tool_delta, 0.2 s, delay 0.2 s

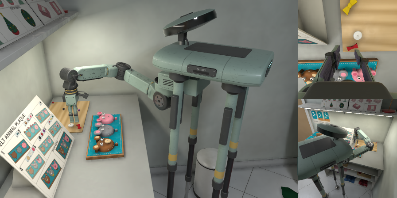R -402 661 1161, 1 100 0, -9 1 100, 42. Base. Camera 752, 0 43 90, 100 -1 0

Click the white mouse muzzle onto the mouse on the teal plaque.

R535532531500501509500 B500500500
